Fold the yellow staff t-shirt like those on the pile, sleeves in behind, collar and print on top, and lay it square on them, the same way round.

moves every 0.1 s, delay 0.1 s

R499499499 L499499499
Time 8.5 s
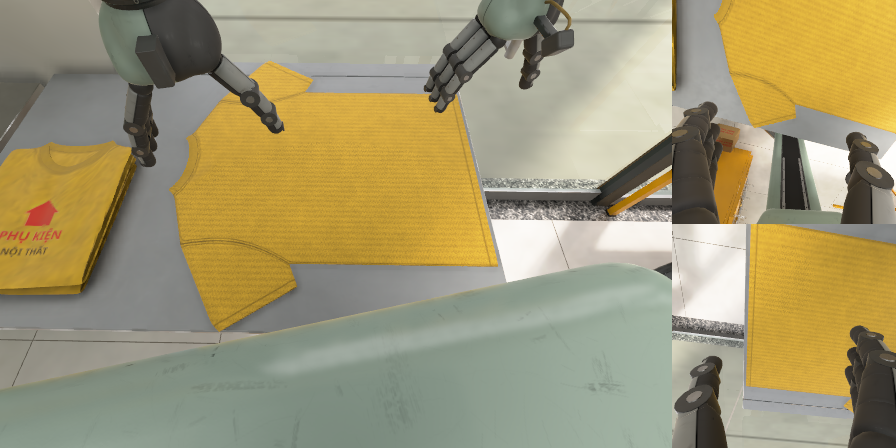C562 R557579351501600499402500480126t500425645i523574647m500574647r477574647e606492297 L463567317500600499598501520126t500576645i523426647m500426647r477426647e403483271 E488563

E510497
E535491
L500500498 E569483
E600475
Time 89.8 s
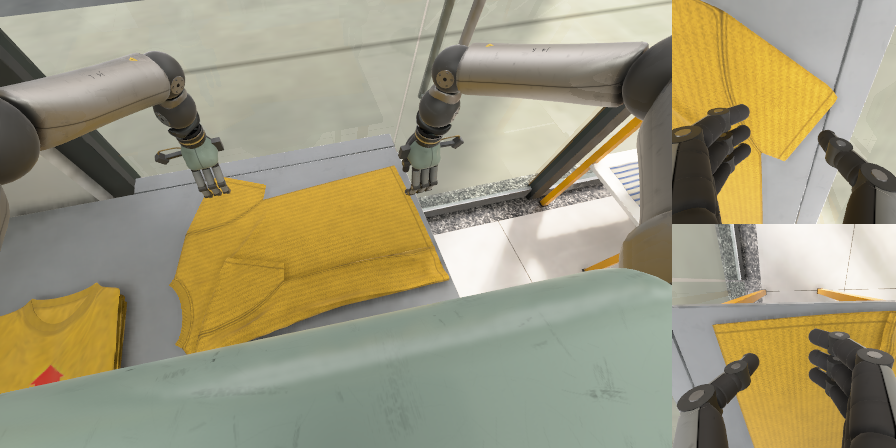C562 R551664372500600500529500404051t500465645i523534647m500533647r477534647e599557328 L421664373500600500471500596070t500545645i523457646m500457647r477457646e407559308 E489562

hold
hold
hold
hold
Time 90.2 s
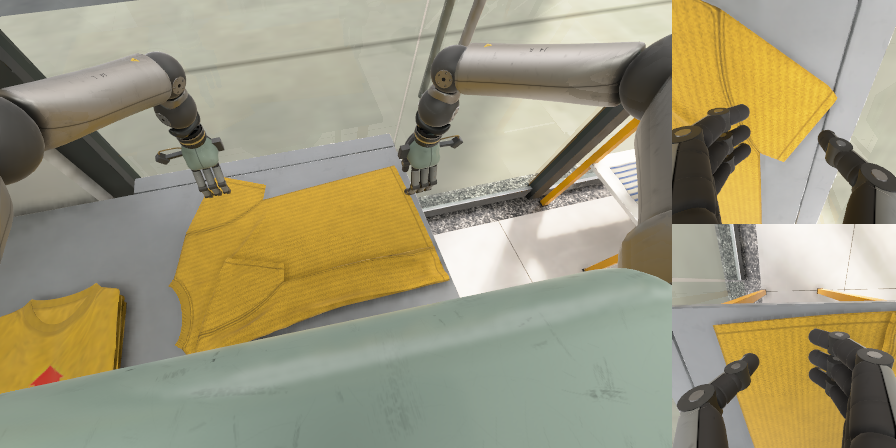C562 R551664372500600500529500404051t500465645i523534647m500533647r477534647e598557327 L421664372500600499471501596070t500545645i523457646m500457647r477457646e407559306 E489562

E509500
E530500
E551500
E558500
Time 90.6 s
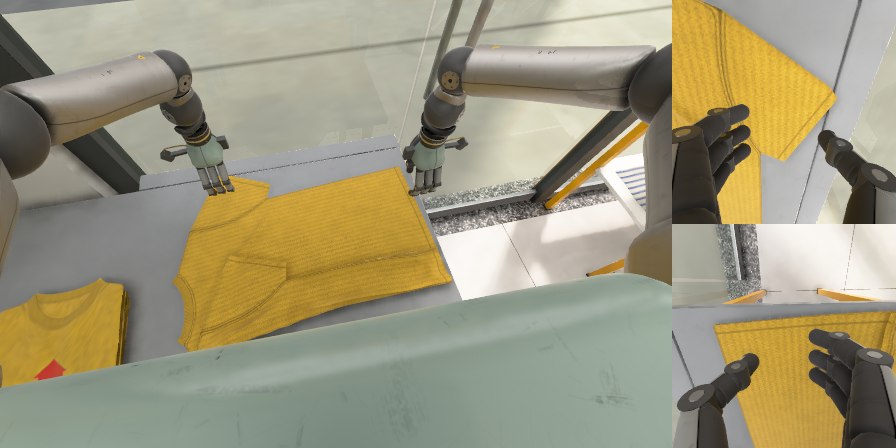C562 R560664369500600500522500403051t500465645i523534647m500533647r477534647e604557321 L430664377500600500477500597070t500545645i523457646m500457647r477457646e412559313 E492562

E543500
hold
hold
hold
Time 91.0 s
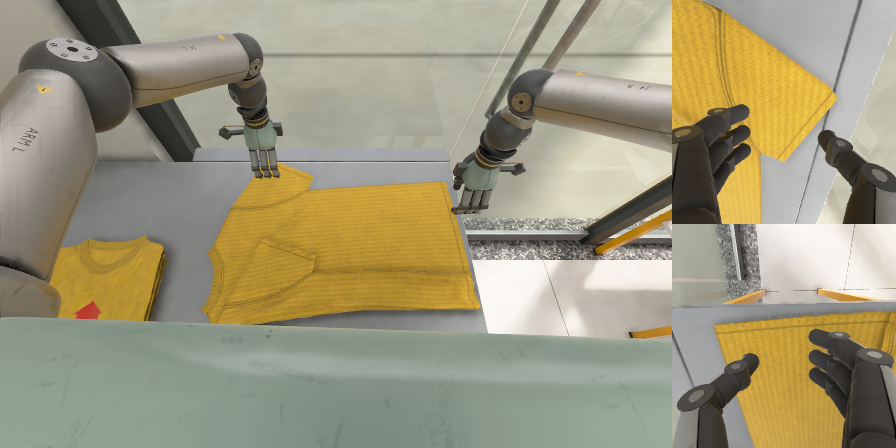C562 R582664356500600500505500400051t500465645i523534647m500533647r477534647e617557302 L455664387500600500495500600070t500545645i523457646m500457647r477457646e426559327 E502562

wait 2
R499499499
hold
R499504499e497506503 L499504498e505507501
R499512499e497514502 L499512498e505515501
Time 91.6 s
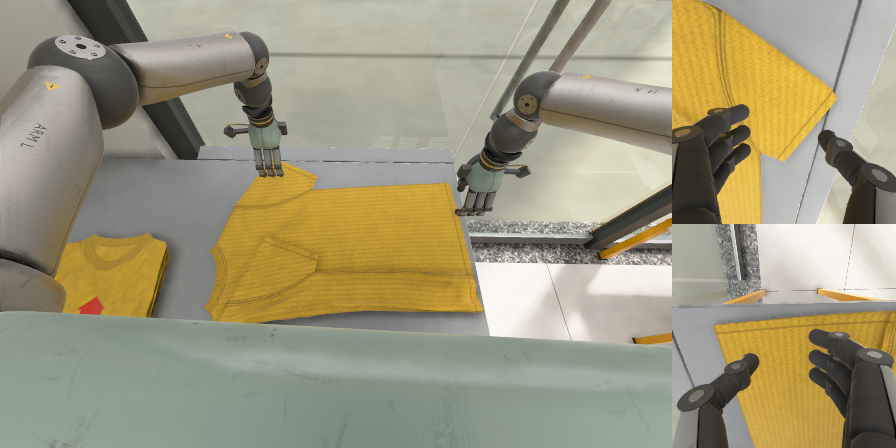C562 R583664356500600500504500400051t500465645i523534647m500533647r477534647e618557301 L457664388500600500496500600070t500545645i523457646m500457647r477457646e427560328 E503562

R500519499e497520502 L500519498e506522500
R500520499e497520502 L500520499e507522500
R499516499e497517502 L499517499e506519501
R499508499e499513502 L500509499e503513501
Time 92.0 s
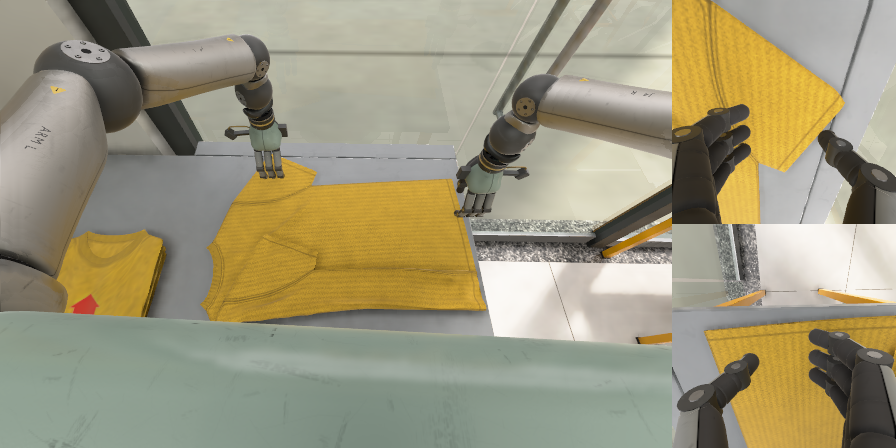C562 R583666356500600500504500400051t500465645i523534647m500533647r477534647e618558301 L457666388500600499496501600070t500545645i523457646m500457647r477457646e428561328 E503562

L500501498
hold
hold
hold
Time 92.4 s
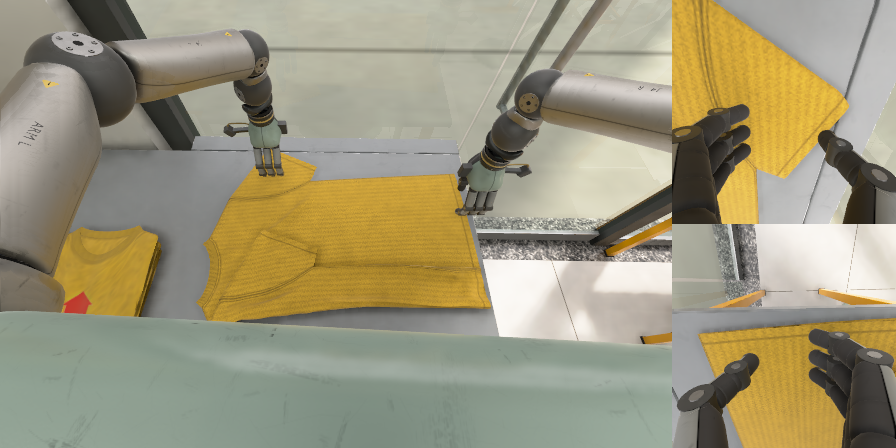C562 R583663356500600500504500400051t500465645i523534647m500533647r477534647e618556300 L457663388500600500496500600070t500545645i523457646m500457647r477457646e427558328 E503562

Ri500499500r500499500 L499500499i500501500m500501500r500501500
R499499501t500502500m500499500 Lt500499500
R498499504t500506499i500497500m500497500r500497500 L499500500t500495500i500503500m500503500r500503500
R497499507t500503500i500497500r500497500 L498500501t500497500
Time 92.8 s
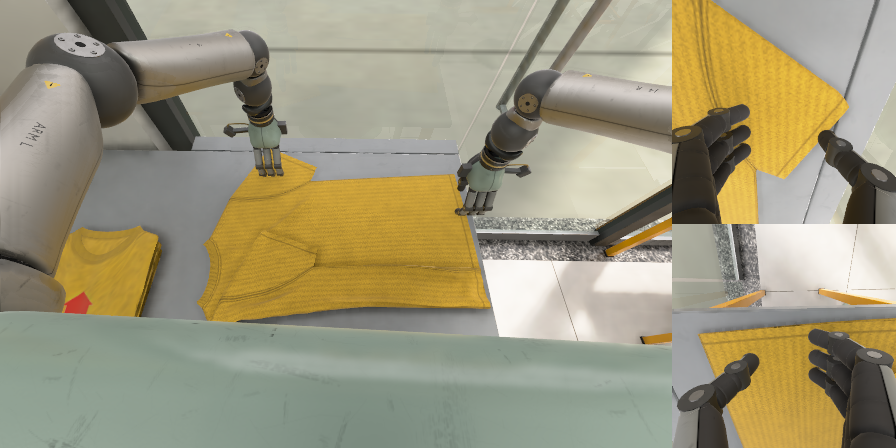C562 R583663356500600500504500400051t500465645i523533647m500533647r477533647e618556301 L457664388500600500496500600070t500545645i523457646m500458647r477458646e427559328 E503562

R497499510t500504499i500497499r500497499 L497500503t500497500
R496500513499500500500t500501500i500498500r500498500 L497500504t500493499i500504500m500504500r500504500
R496501515i500499500m500499500r500499500 L498501504499500500500t500497500i500503500m500503500r500503500
R496502516t500499500 L497503505i500501500m500501500r500501500
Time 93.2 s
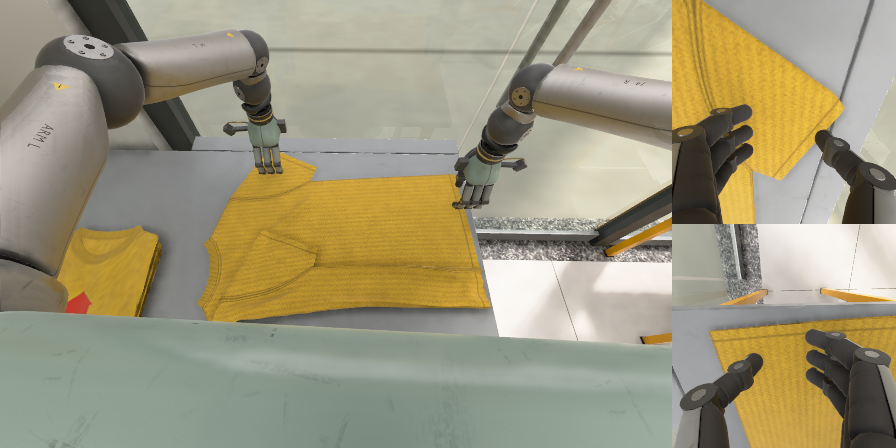C562 R581664362500600499504499400044t500469645i523530647m500531647r477530647e612557305 L456664390500600499496501600061t500539645i523461646m500461647r477461646e431560328 E503562

R495502516 L497503505500499500500t500495500i500503500m500503500r500503500
R496503515 L497503504500499500500t500497500
R496505514499499500500 L497504503i500502500m500502500r500502500
R496507512 L497506502t500493499i500504500m500504500r500504500
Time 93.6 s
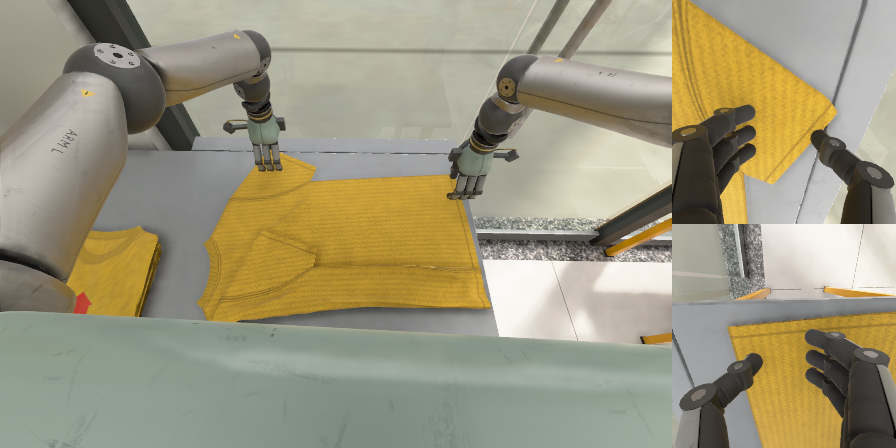C562 R580665369500600498504499400044t500468645i523530647m500530647r477530647e605559310 L455666393500600498495502600055t500536645i523464646m500464647r477464646e437563328 E503562

R496507511 L498507502499499500500t500498500i500503500m500503500r500503500
R497507508 L497507501t500497500i500502500r500502500
R498508505 L499506500t500501501i500501500r500501500e527517495
R499509503499500499500 L499505499e523516494
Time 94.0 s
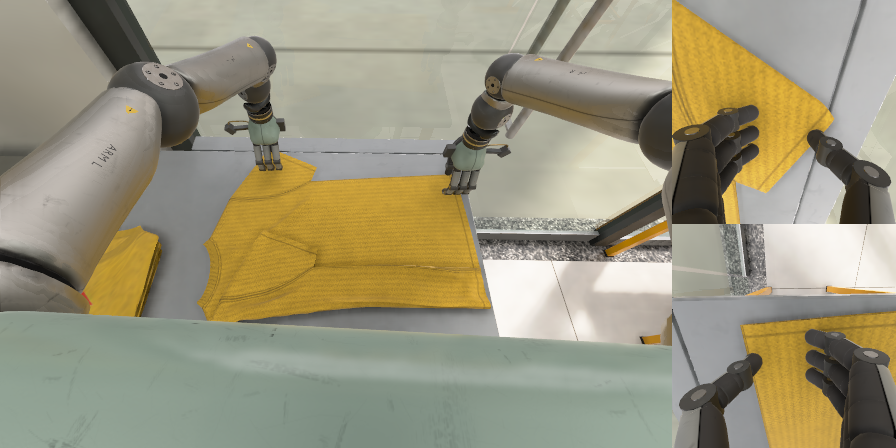C562 R579669373500600498505498400044t500468645i523530647m500530647r477530647e600561313 L455669395501600497494503600049t500533644i523466646m500466647r477466646e444567327 E503562

R499509503 L500505498e519515494
R499508501 L499505497t500501500
R499506500 L499505496500500500500
R500504499500500500500 L499503496
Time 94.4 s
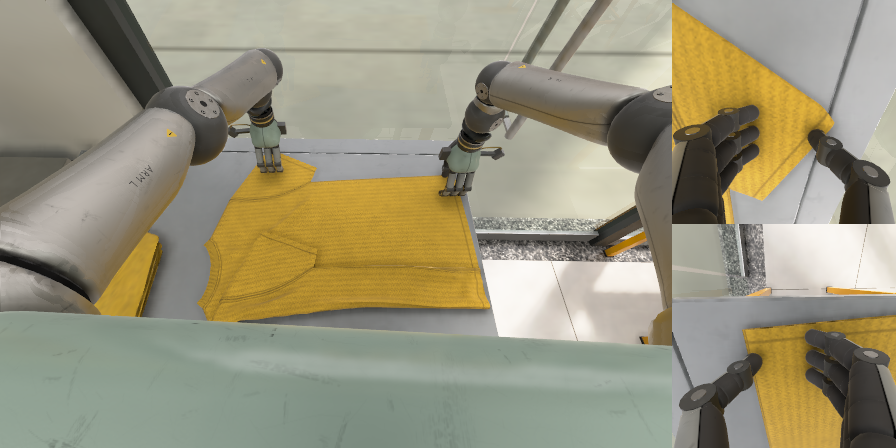C562 R578674375500600496505496400044t500468645i523530647m500530647r477530647e595565315 L454673396500600497494503600050t500534645i523466646m500467647r477467646e451573325 E503562

R499502498 L499501496
R499502498
hold
Rt500500501
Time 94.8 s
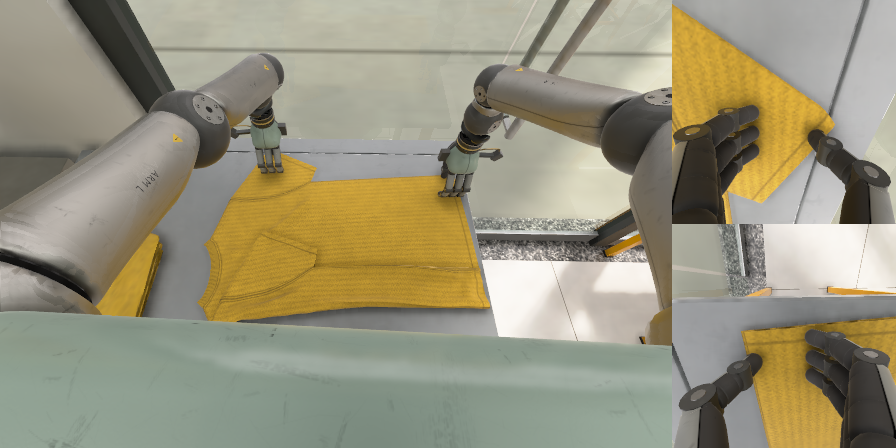C562 R579675376500600497505497400044t500468644i523530647m500530647r477530647e594565315 L454674396500600497493503600050t500534645i523466646m500467647r477467646e452574326 E503562

Lt500501500
Rt500501501i500498500m500498500r500498500 Lt500499500i500502500m500502500r500502500
Rt500503500 L499502495t500498500i500501500r500501500
R500503496t500508498i500495499m500495499r500495499 L499502494t500492499i500504500m500504500r500504500e496499501
R500503495t500513497i500493499m500493499r500493499 L499502493t500487498i500506499m500506499r500506499e494497502
Rt500513497i500493499m500493499r500493499 L499502492t500486497i500507499m500507499r500507499e496499502
R500502496t500510498i500493499m500493499r500494499 L499502492t500488498i500507499m500507499r500507499e496500501
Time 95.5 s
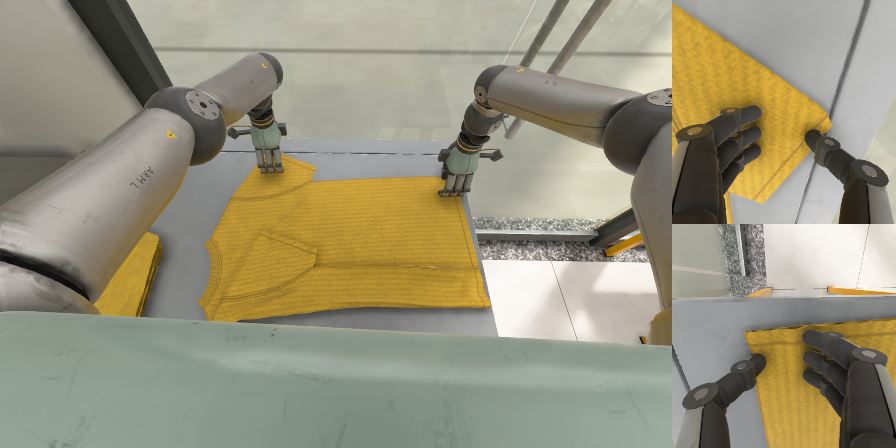C562 R579675375500600497505497400031t500477643i523525646m500525646r477525646e594566315 L455674396500600497494503600038t500526644i523471646m500471646r477471646e450573326 E503562

Rt500508498i500493499m500493499r500494499 Lt500491498i500507499m500507499r500507499e497500501
R500501497t500506499i500494499m500494499r500494499 L499501494t500493499i500506500m500507500r500507500
R500501497i500495500m500495500 L499501494t500494499i500506500m500506500r500506500
R500501497t500504500i500496500m500496500r500495500 L499501494i500505500m500505500r500505500
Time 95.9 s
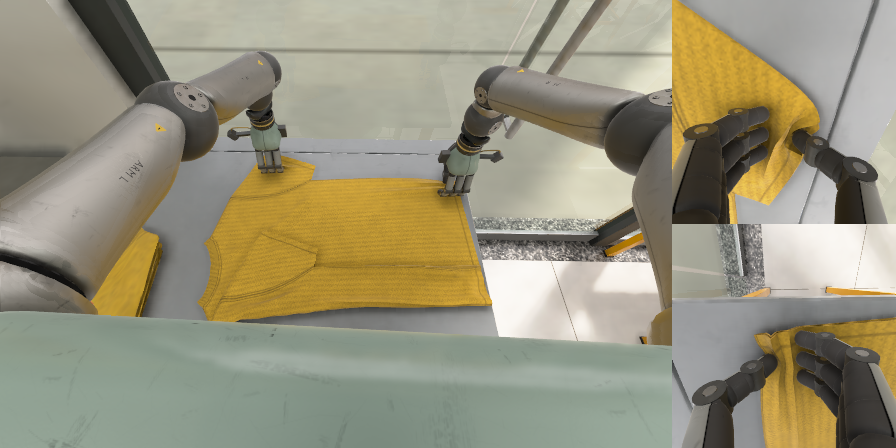C562 R579675374500600496505496400017t500485641i523519645m500519645r477519645e595565315 L455674395500600497494503600022t500517642i523477645m500478645r477477645e448572327 E503562

R499501497i500496500m500496500 Lt500495499i500505499m500505499r500505499
R499501497t500504500i500496500m500496500r500496500 L499501495i500505500m500505500r500505500
R500501497t500504499i500496500m500496500r500496500 L499501495t500496500i500504500m500504500
R500501497t500504499m500496500r500496500 L499501495t500497500i500504500m500504500r500504500
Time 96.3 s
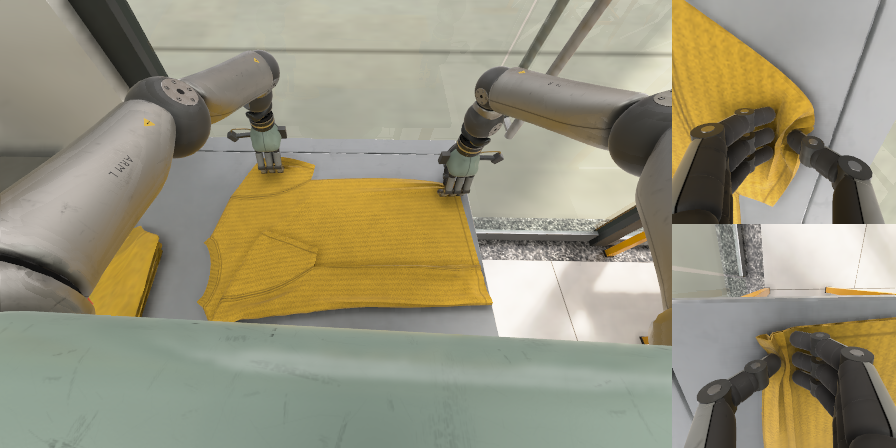C562 R579675373500600496505496400008t500489641i523514645m500515645r477514645e596565314 L455674393500600497494503600010t500511641i523483645m500484645r477483645e445570327 E503562

R500501497t500504499i500497500 L499501495500499500500t500497500i500503500
R500501497t500504499i500497500m500496500r500497500 L499501495t500496500i500503500m500504500r500504500
R500501497t500504499i500497500 L499501495i500503500
R500501496t500505499i500497500r500497500 L499501495t500496499i500503500m500503500r500503500
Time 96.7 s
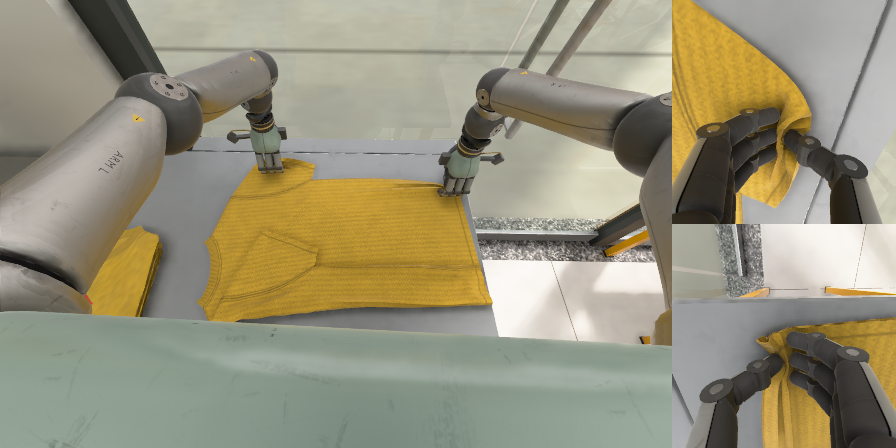C562 R579675373500600496505496400004t500490642i523511645m500512645r477511645e597565314 L455674392500600496493504600003t500508641i523487645m500487645r477487645e443569328 E503562

R500501496m500496499 L499501495t500496499i500503500m500504500r500503500
R500501496t500506498i500498500r500497499 L499501494t500495499i500503500r500503500
R500501496i500498500m500495499 L499501494r500503500
R500501496 L499502494t500494498i500502500m500504499r500503500
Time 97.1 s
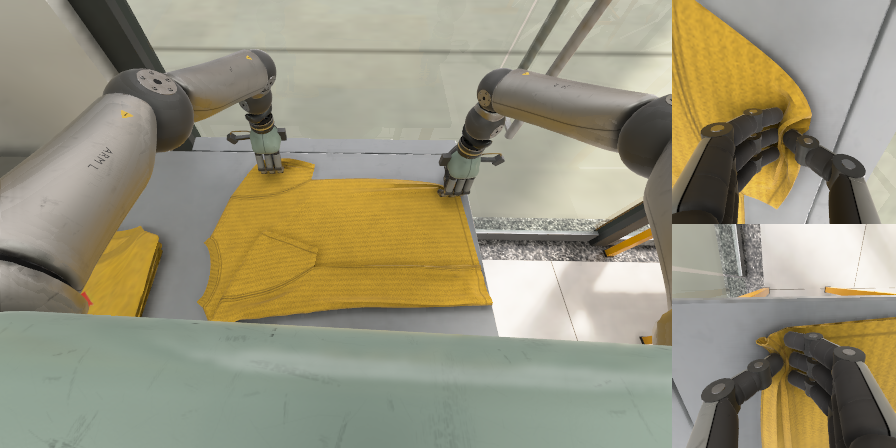C562 R579675372500600496505496400004t500490642i523509644m500512645r477509645e598565313 L455674392500600497493503600002t500508642i523490645m500489645r477490645e440568328 E503562

R500501496t500506498i500498500r500498500 L499502494i500502500m500505499
R500502496 Lt500494498i500502500
Rt500507498r500498500 Lr500502500
Rm500495499r500497500 Lt500493497i500502499
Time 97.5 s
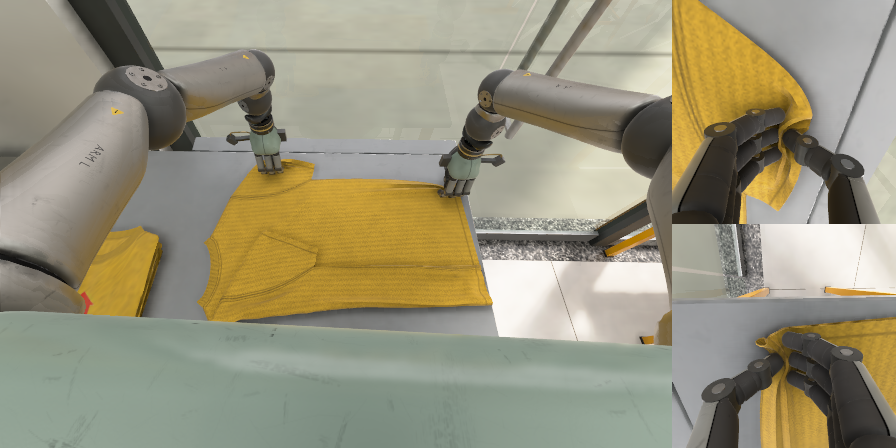C562 R579675372500600497505497400003t500491643i523507645m500512646r477508645e599565313 L455674391500600497493503600002t500508642i523493644m500488646r477493645e439568328 E503562

Ri500499500 Lm500506498
Rt500508497i500498500m500494499r500497499 Lr500502499
R500502497
Lt500493497i500501500
Ri500498499m500493498r500497499
hold
R500502497 L499501496
R500501497 L499500495
R500500497 L499498495
R500499497 L499495496
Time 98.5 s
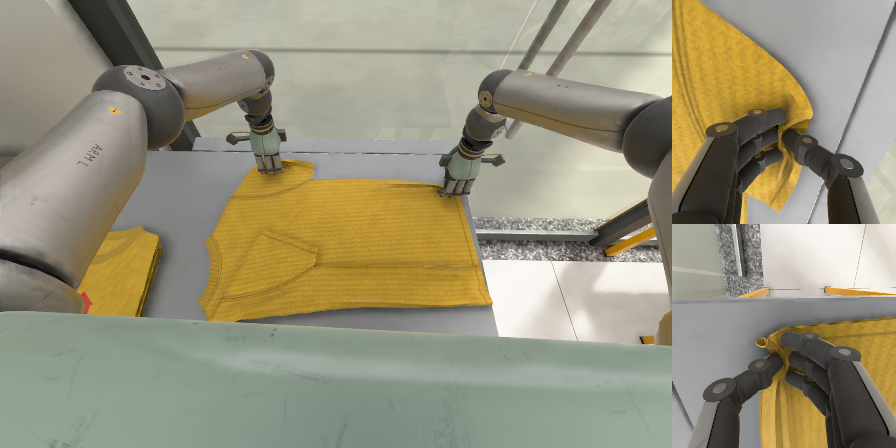C562 R579675371500600497505497400003t500491643i523506645m500511646r477507645e599565313 L455674391500600497493503600002t500507642i523493644m500488646r477493644e438568328 E503562

R500498496501500500500 L499492496
R500496496 L499489496t500493497i500501500m500507498
R500495497t500509496 L500487495501500500500
R499494498501500500500 L500486494
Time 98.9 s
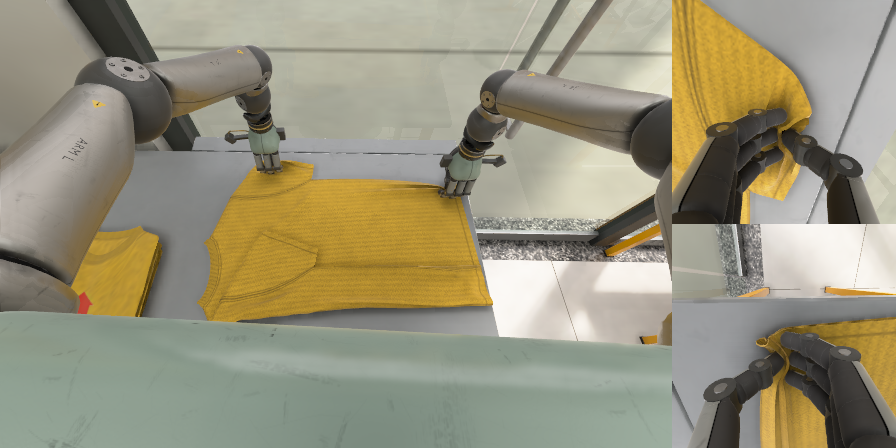C562 R579674370500600497505497400003t500491643i523506644m500512646r477507645e601564312 L455671390500600497493503600001t500507642i523494644m500488646r477494644e435565328 E503562

R499493497 L500484494i500501500
R500492496501500500500 L500483494
R500492496502500500500 L500482493m500508498
R500492496502500500500 L500481492501500500500r500501500
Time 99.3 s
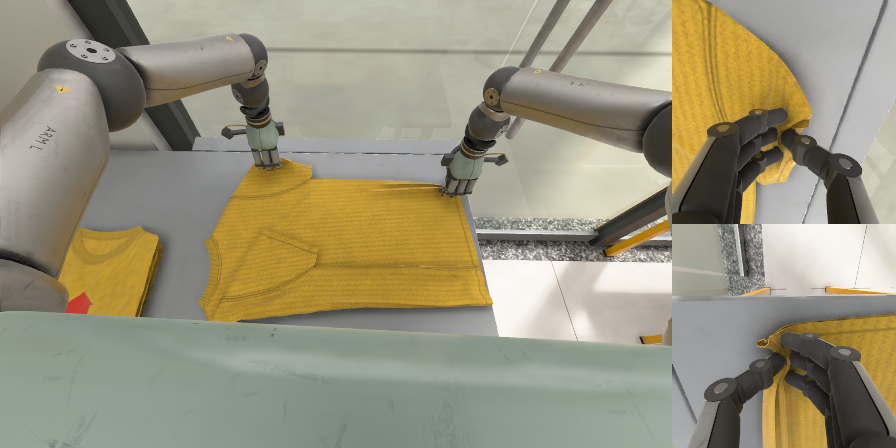C562 R579671369500600499505499400003t500492643i523506644m500512647r477507645e604562310 L455664388500600498493502600001t500506642i523494644m500487646r477494644e427558328 E503562

R500492495502500500500 L500480489
R500491494502500500500 L500479488i500501500m500509497r500502500
R500491493502500500500 L500479485t500493498
R501491492503500500500 L500479484501500500500
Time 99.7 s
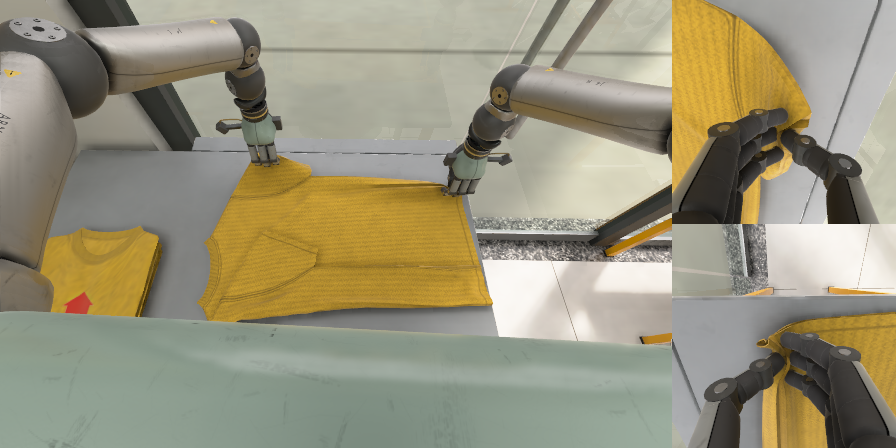C562 R579668368500600502506502400003t500492643i523506644m500512647r477506645e608560308 L455656384500600499493501600001t500506642i523495644m500487647r477494644e421554327 E503562

R501492491503500500500 L501480481t500493497
R500491491503500500500 L501480478501500500500t500493497i500502500m500510497r500502500
R500491491504500500500 L501481476501500499500
R500492490504500500500 L501482474501500499500m500511496e481488492
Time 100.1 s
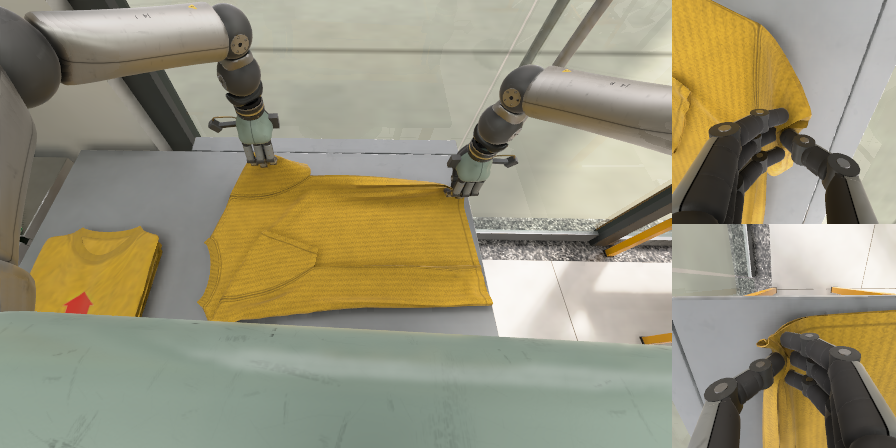C562 R579665365500600506505506400003t500492643i523506644m500512647r477506645e613558304 L455647376500600501493499600001t500505643i523495645m500487647r477495645e411548324 E503562

R500493489504500500500e511496491 L501484472502500500500t500492496e486482493
R501493488504500500500 L502485470502500500500i500501499r500501499e485482492
R501493488504500500500 L502487469502500500500
R500496487504500500500 L501492468502500500500
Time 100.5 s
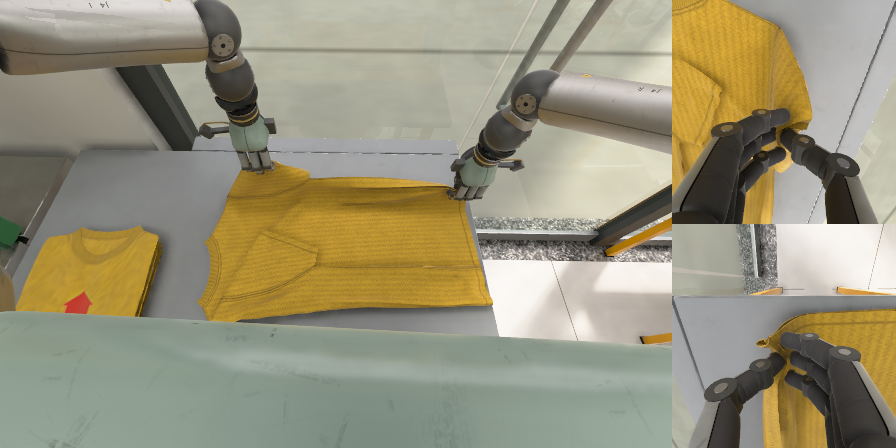C562 R579662361500599512505512401003t500492643i523506644m500512647r477506645e619556299 L456640365500600504493496600000t500505643i523497644m500487648r477497644e403541320 E503562

R500496489504500500500 L502494468503500499500
R500497489504500500500 L502497467503500500500
R500498488504500500500 L502500466503500500500
R501500489504500500500 L502502467
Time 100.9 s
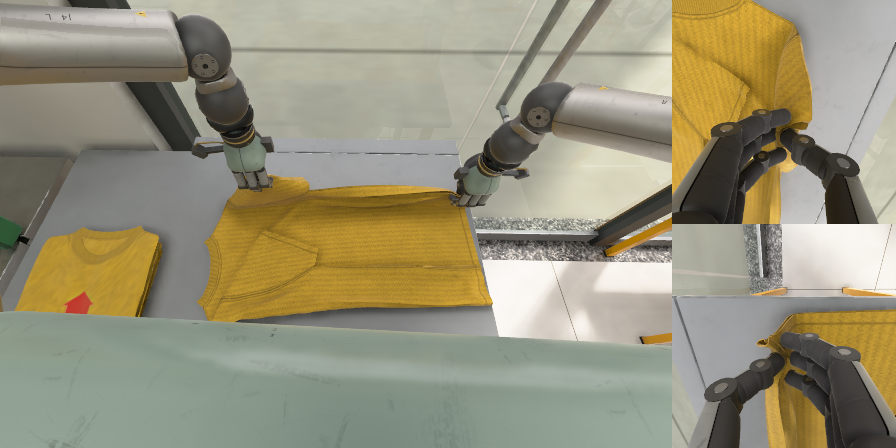C562 R579660356500598518505518402003t500492643i523506644m500512647r477506645e625556294 L457638351500600509493492599000t500505643i523497644m500487648r477497644e396540316 E503562

R501501490504500500500 L502505468502500500500e495502497
R500502491504500500500 L502508469503500500500e496503498
R501504492505500500500 L502511469503500500500e497507499
R501505491505500500500 L501514470503500500500e499510500
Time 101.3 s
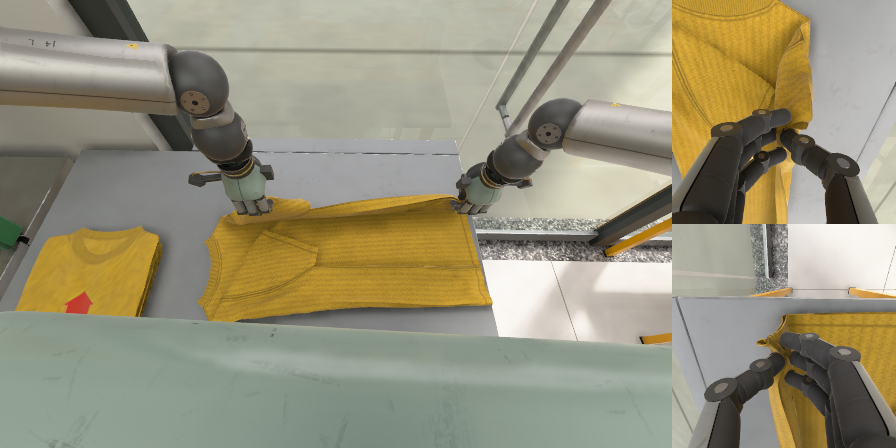C562 R580661352500597524505524403003t500492643i523506644m500512647r477506645e628556290 L458640338500599513493487599000t500505643i523497644m500487648r477497644e392541314 E503562

R500505492505500500500 L501515473504500500500
R500505493505500500500i500498500 L501517474504500500500
R501505494505500500500 L501518478504500500500
R500506494505500500500r500497499 L501519480503500500500
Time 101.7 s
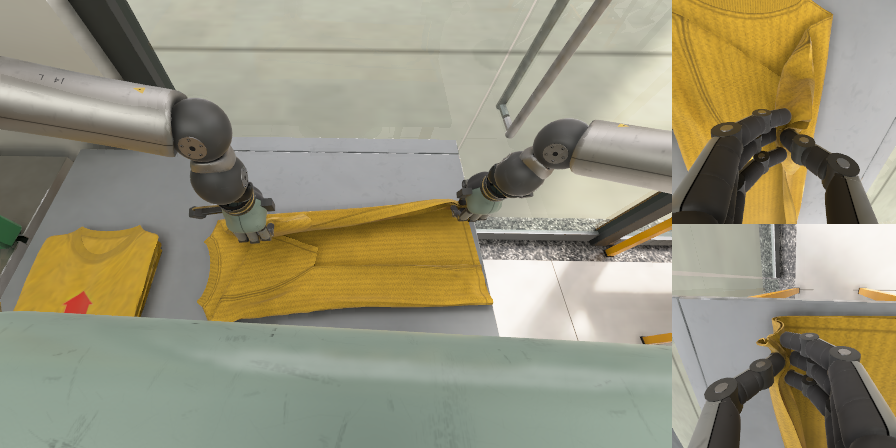C562 R580662350500595531505531405003t500492643i523505644m500512647r477506645e631558285 L459646326500598519493481598000t500505643i523497644m500487648r477497644e393546315 E503562

R500505495505500500500 L501518483503500499500
R500505495504500500500m500491497 L500518486503500500500
R499504496503500500500 L500517489503500500500
R500504496503500500500 L500515491503500500500
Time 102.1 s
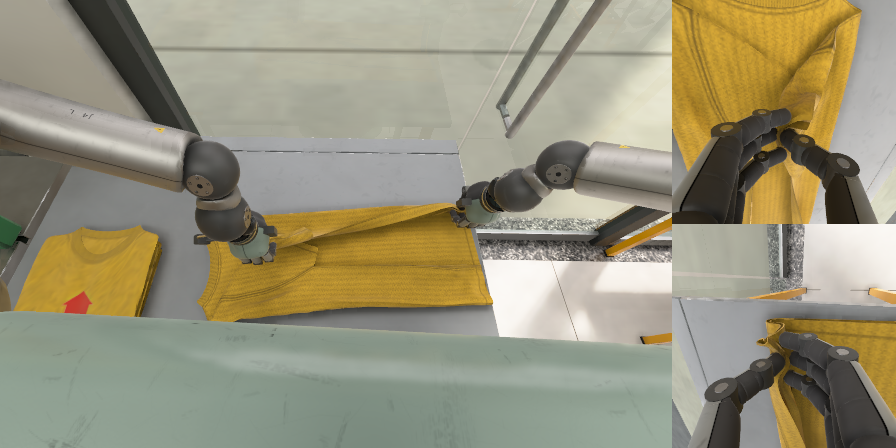C562 R580665348500592538505538408002t500492643i523505645m500512647r477506645e634560282 L459655319500597524493476597000t500505643i523497644m500487648r477497644e395555317 E503562

R500504496503500500500 L500513492e501516498
R500504497 L500511493502500500500
R499503498502500500500 L499510495
R499502498 L499509496501500500500
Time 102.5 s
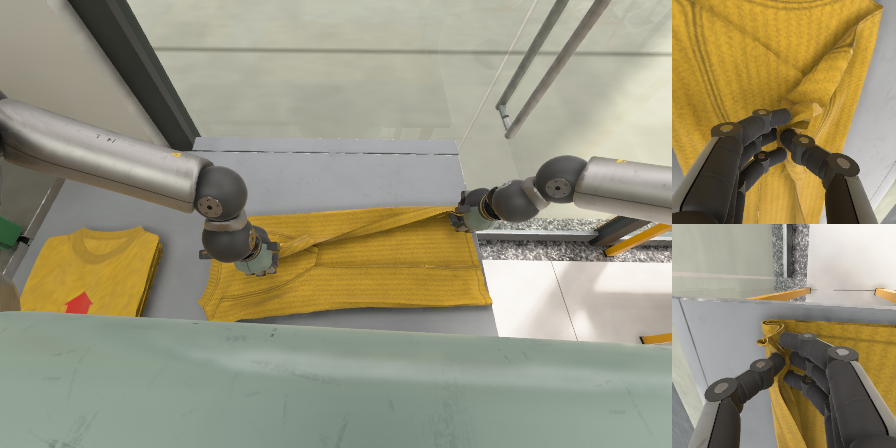C562 R580668347500591541505541409002t500492643i523505645m500512647r477506645e634562280 L459662316500596527493473596000t500505643i523497644m500487648r477497644e396561316 E503562

R499501499501500500500 L499507497501500500500
R499501499501500500500 L500505498
R499501498501500500500 L500505498501500500500
R500501498501500500500 L499504497m500511496
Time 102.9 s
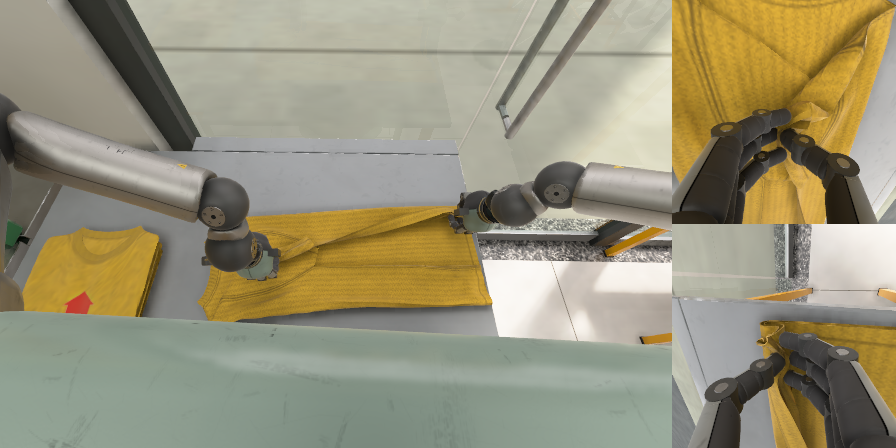C562 R580669347500591542505542410002t500492643i523505645m500512647r477506645e634562280 L459665315500596528493472596000t500505643i523497644m500487648r477497644e396563316 E503562

L499503498501500500500
L499502499
hold
R499500499501500500500 L500500499
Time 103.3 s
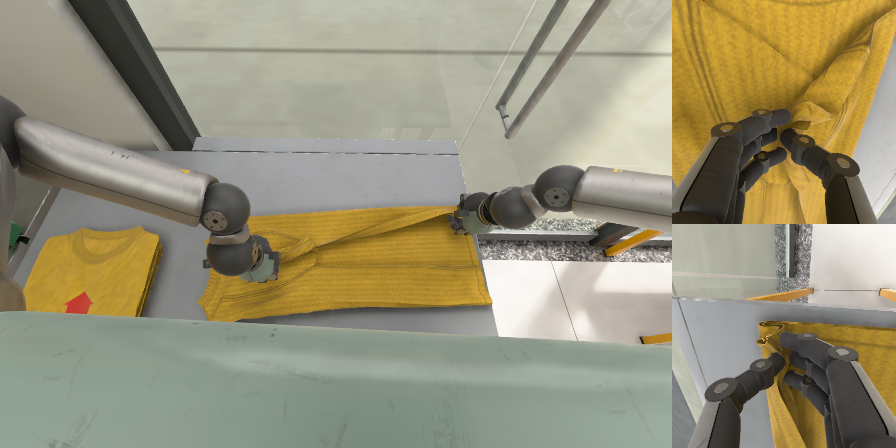C562 R580670346500590543505543410002t500492643i523505645m500512647r477506645e634563279 L459667315500596529493471596000t500505643i523497644m500487648r477497644e396565316 E503562

L500500499
R500499499
hold
hold
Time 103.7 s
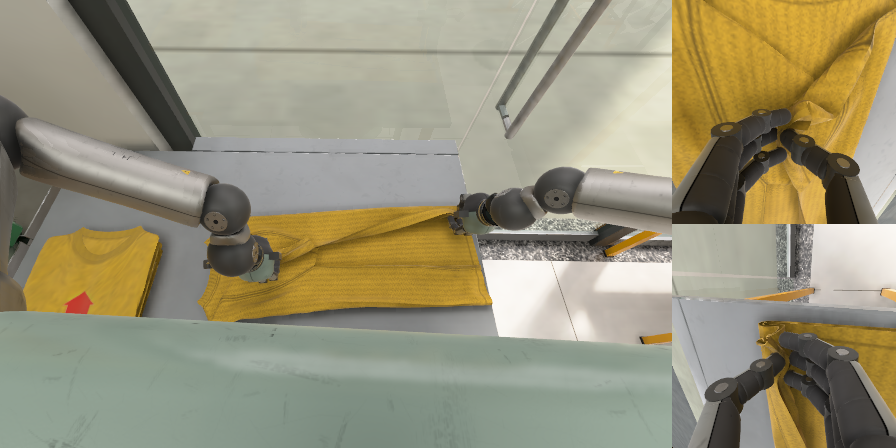C562 R580670346500590544505544410002t500492643i523505645m500512647r477505645e634563279 L459667315500596529493471596000t500505643i523497644m500487648r477497644e396565316 E503562

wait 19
R499500499 L499501498
R499501498 L499502498
R500501497 L500504498
R500501497 L500504498
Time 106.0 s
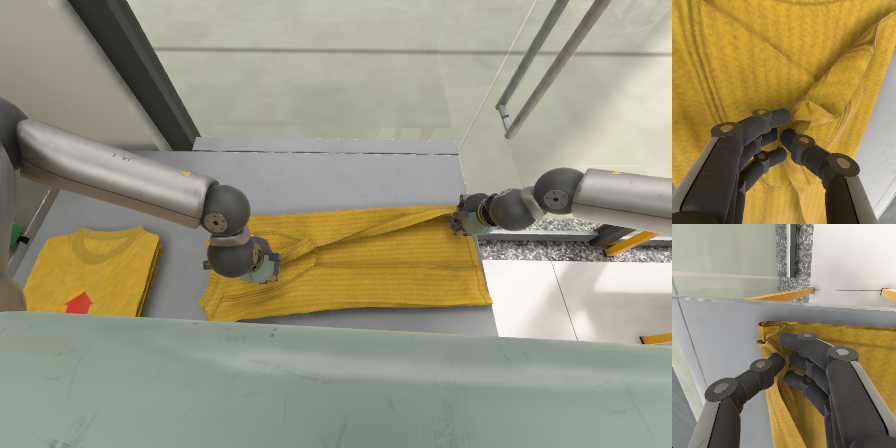C562 R580670346500590544505544410002t500492643i523505645m500512647r477505645e635563279 L459668315500596529493471596000t500505643i523497644m500487648r477497644e396566315 E503562

R500501498 L500503497
R500501498 L500502498
hold
L499500499
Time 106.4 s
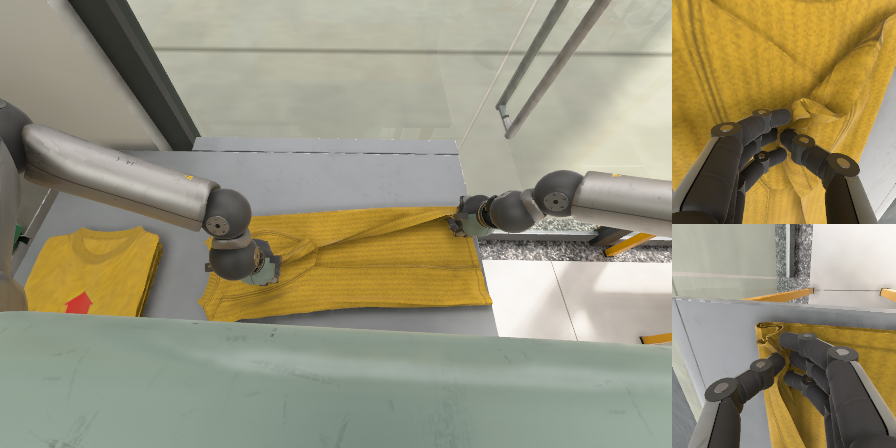C562 R580671345500590544505544410002t500492643i523505645m500512647r477505645e635563279 L459669314500596529493471596000t500505643i523497644m500487648r477497644e396567315 E503562

L499500499
hold
hold
R499499499498500500500 L500499499499500500500
R499499499495500500500t500506498i500501500m500493498r500499500 L500499498497500500500t500494498i500499501m500510497r500499501
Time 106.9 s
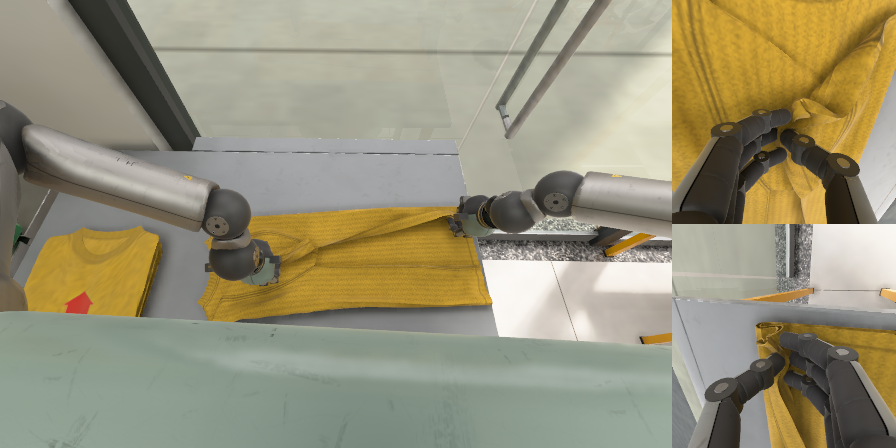C562 R580671345500590544505544410002t500492643i523505645m500512647r477505645e635563279 L459669314500596529493471596000t500505643i523497644m500487648r477497644e396567315 E503562

R499498499494500500500t500499500i500505501m500498499r500504501 L499499499496500500500t500503500i500493502m500504498r500493502
R499498499494500500500t500495502i500507502m500499500r500506502 L499499499496500500500t500506502i500493503m500503499r500493503
R500498499495500500500t500490502i500509502m500503500r500509502 L499499498496500500500t500510502i500491502m500499499r500490502
R500498499495500500500t500493502i500504501m500501499r500504501 L500499498496500500500t500507502i500496501m500501499r500496501
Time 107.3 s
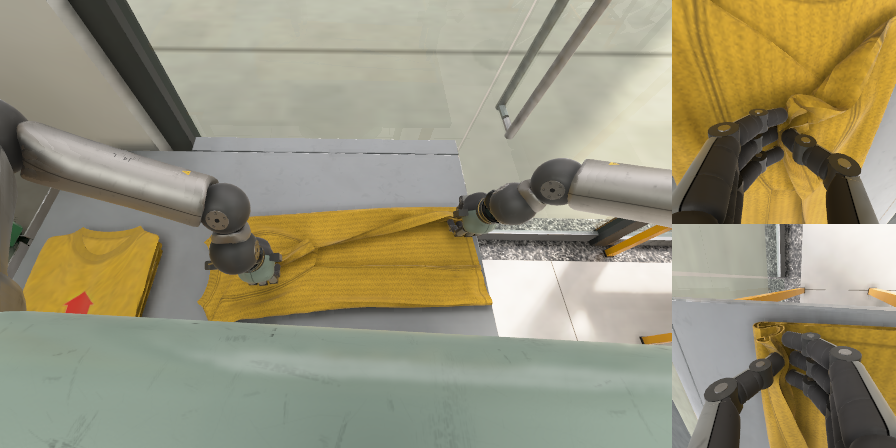C562 R580671345500593536505536407005t500489644i523510646m500512647r477510646e633562282 L459669314500597523493477597003t500509644i523492646m500488647r477492646e395565315 E503562

R499499499494500500500t500493501i500505500m500504499r500505500 L500499499496500500500t500507501i500495501m500497500r500495501
R499499499494500500500t500498500i500502500m500501500r500501500 L500499499496500500500t500502500i500498500m500499500r500499500
R499498499495500500500t500496500i500505500m500504500r500504500 L500499498496500499500t500504500i500495500m500496500r500495500
R500497498494500499500t500499500i500502500m500502500r500502500 L500498497496500499500t500501500i500499500m500499500r500499500
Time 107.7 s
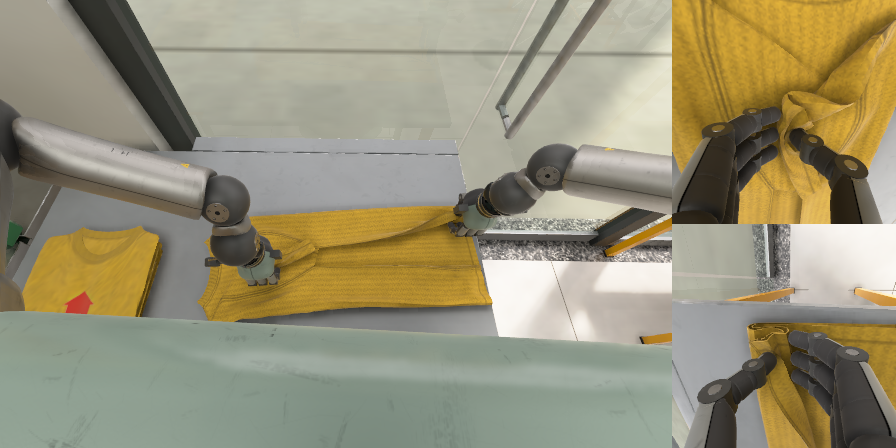C562 R580671345500596529505529404014t500483645i523514646m500515646r477515647e631562285 L459669313500598518493482598011t500515645i523487647m500487647r477487647e395565315 E503562

R500498494493500500500t500496500i500505500m500505500r500505500 L500498494494500500500t500504500i500496500m500496500r500496500
R499499490492500500500t500499500i500501500m500501500r500502500 L500499490493500501500t500502500i500499500m500498500r500499500
R500500489491500500500t500496500i500504500m500504500r500504500 L500499488493500500500t500505500i500495500m500495500r500495500
R500499489491500500500t500498500i500501500m500501500r500501500 L500499488493500500500t500501500i500499500m500499500r500499500
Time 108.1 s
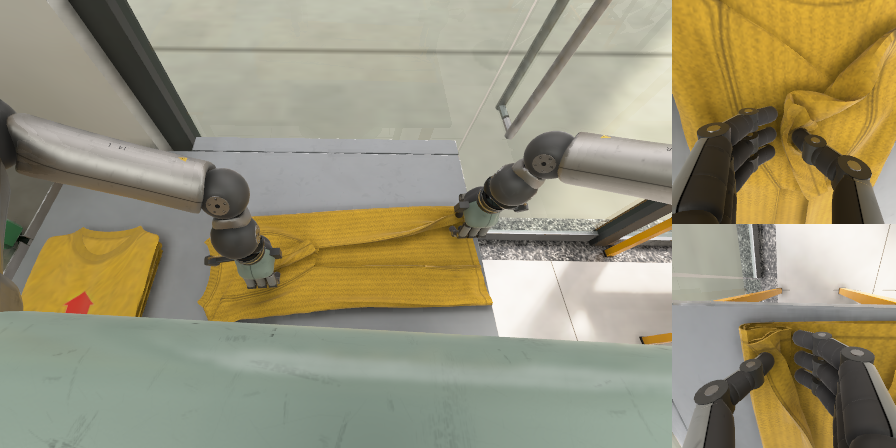C562 R580670342500598519505519402020t500480645i523518647m500519647r477518647e629561288 L459669311500600509493491599016t500518645i523484647m500484647r477484647e395564315 E503562

R500498488491500500500t500495500i500504500m500504500r500504500 L500499488492500500500t500504500i500496500m500496500r500496500
R500498489491500500500t500499500i500501500m500501500r500501500 L501499488492500500500t500501500i500499500m500499500r500499500
R500499489491500500500t500496500i500504500m500504500r500504500e491497512 L501499488493500500500t500505500i500496500m500496500r500495500e502498502
R500499488491500500500t500493500i500507500m500507500r500507500 L501499488493500500500t500507500i500493500m500493500r500493500e501498502
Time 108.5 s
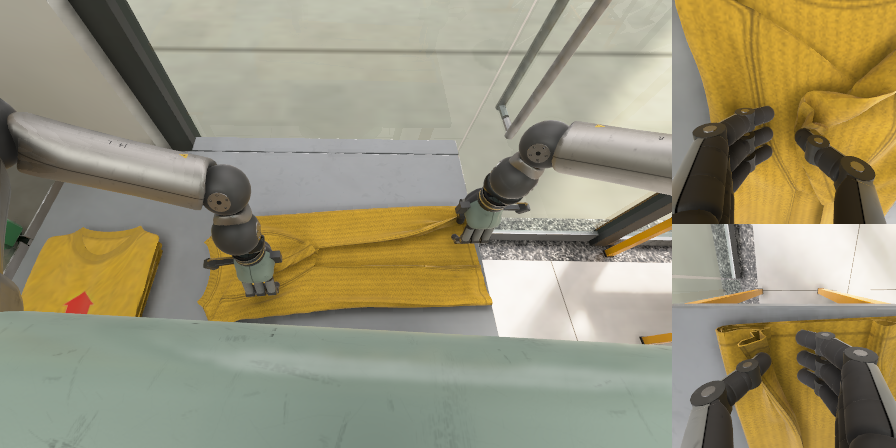C562 R580670337500600505505505400026t500477645i523521647m500521647r477521647e627560290 L460668306500600498493502600023t500521645i523481647m500481647r477481647e395564315 E503562

R500498487493500500500 L501498488494500500500t500508500i500492500m500492500r500492500e501500501
R500496486495500500500 L500497486495500500500e501499501
R501495486497500499500 L500496486496500500500
R500496486497500500500 L501496486497500500500
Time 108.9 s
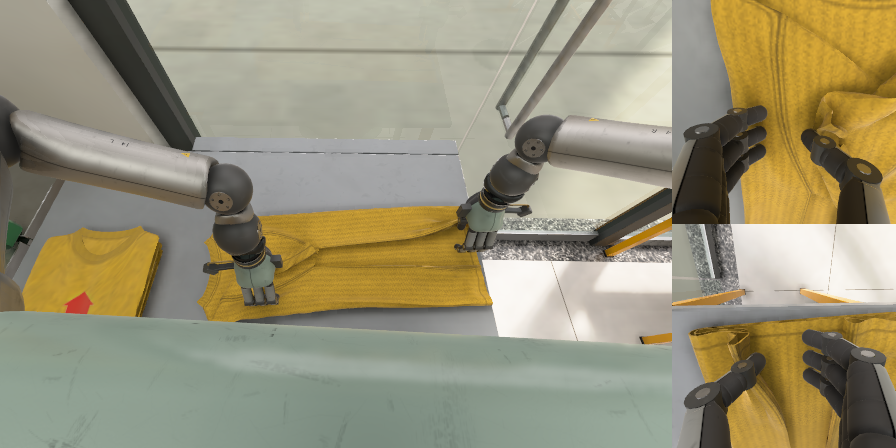C562 R581670332500600494505494400039t500471645i523527647m500528647r477527647e626559292 L460668300500599489493511599037t500528645i523473647m500473647r477473647e396563315 E503562

R500496486497500500500 L501497486497500500500
R500495486497500500500 L500496487496500500500
R500490488499500500500 L500492491
R500486490501500500500 L501488496501500500500
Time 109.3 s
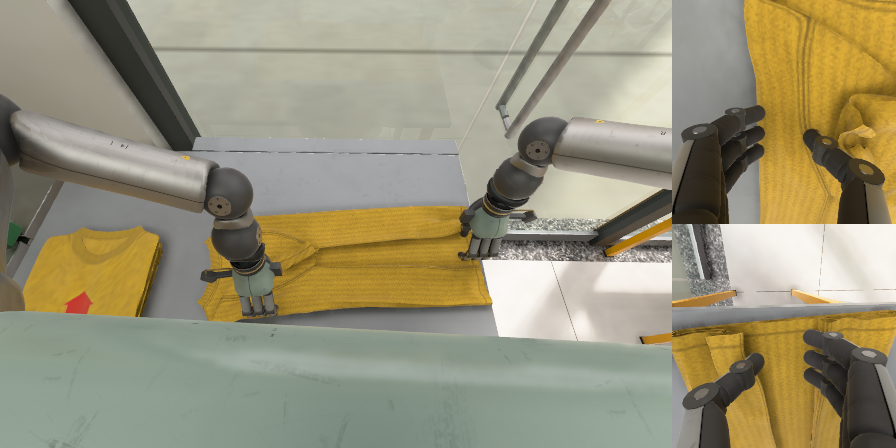C562 R581668326500599490505490401040t500470645i523528647m500528647r477528647e627558291 L460666294500599483493517598039t500529645i523472647m500472647r477472647e396563316 E503562

R500483490 L502485497
R500482490501500500500 L502485496501500500500
R499482491502500500500 L501485497502500500500
R499484492 L501486498
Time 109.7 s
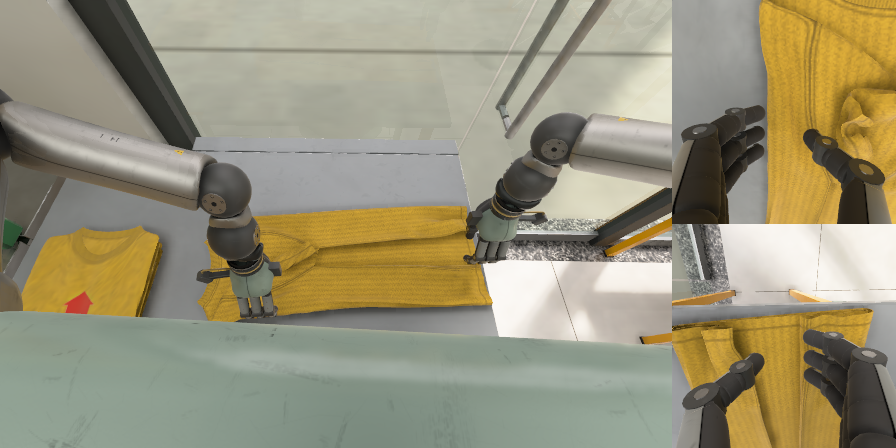C562 R581661322500600491505491401040t500470645i523528647m500528647r477528647e631556287 L461660293500599485493515599040t500529645i523472647m500472647r477472647e396561316 E503562

R500490495 L500492498
L499497499
hold
hold
